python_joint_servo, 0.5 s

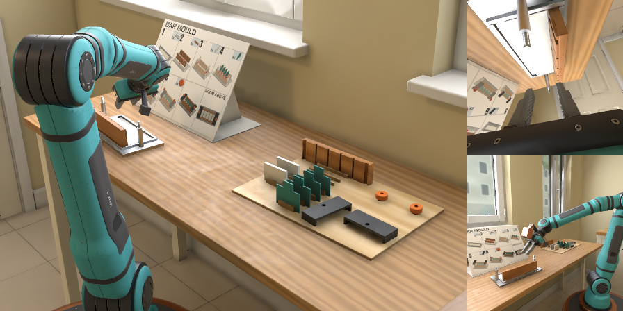R joints -52 -19 130 51 43 -76, 272 467 907, -10 74 -67, -99 -13 0, 38. Camera -245 -1209 1561, 41 80 -43, 88 -47 -3
arm.servo_j([-0.914, -0.323, 2.275, 0.895, 0.744, -1.331])
arm.gripper.move(0.038)

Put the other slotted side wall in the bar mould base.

arm.servo_j([-0.563, -0.325, 2.261, 0.871, 1.032, -1.573])
